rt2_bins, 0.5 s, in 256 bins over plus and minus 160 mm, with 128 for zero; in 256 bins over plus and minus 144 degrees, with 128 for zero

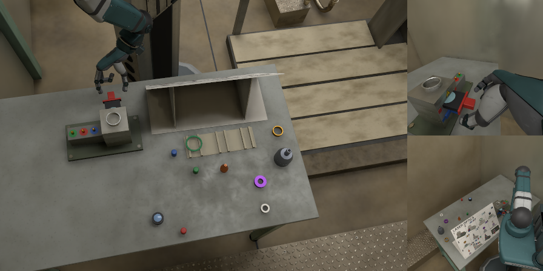R 89 -356 122, 48 -42 -77, -66 -75 0, 42, tips 15 8 124, 15 86 126, 6 43 74. Base. Camera 647 -678 1296, -18 32 -93, 75 65 8

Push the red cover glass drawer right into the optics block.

0 137 151 114 128 128 130 144 128 128 128 128 128 128 128 128 128 128 128 128
